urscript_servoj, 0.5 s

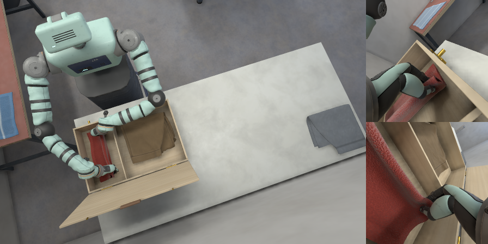R joints 71 31 -52 58 104 -77 -43, 629 -101 856, 25 -17 -95, -1 98 -18, 1, tips 16 37 102, 18 52 106, 4 49 105. L joints 75 24 -73 96 90 -64 14, 394 -105 858, 0 6 -100, -1 100 6, 0, tips 15 -32 104, 18 -45 106, 5 -41 104. Torso joints 235. Base. Camera 750 268 2243, -19 7 -98, 31 95 1
servoj([1.2402, 0.5468, -0.9130, 1.0179, 1.8092, -1.3356, -0.7472]) # right
rq_move(253) # right
set_thumb([0.016, 0.037, 0.102]) # right
set_index([0.018, 0.052, 0.106]) # right
set_middle([0.004, 0.049, 0.105]) # right
servoj([1.3152, 0.4205, -1.2770, 1.6842, 1.5697, -1.1251, 0.2356]) # left
rq_move(255) # left
set_thumb([0.015, -0.032, 0.104]) # left
set_index([0.018, -0.045, 0.106]) # left
set_middle([0.005, -0.041, 0.104]) # left
set_torso([0.235])
set_base([0.000, 0.000, 0.0000])

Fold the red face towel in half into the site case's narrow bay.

servoj([1.2382, 0.5027, -0.9309, 0.9636, 1.7723, -1.3153, -0.7659]) # right
set_thumb([0.019, 0.067, 0.082]) # right
set_index([0.016, 0.024, 0.091]) # right
set_middle([0.004, 0.036, 0.098]) # right
servoj([1.2805, 0.4213, -1.2931, 1.6694, 1.5409, -1.1069, 0.2083]) # left
set_thumb([0.019, -0.070, 0.079]) # left
set_index([0.014, -0.014, 0.088]) # left
set_middle([0.005, -0.031, 0.097]) # left
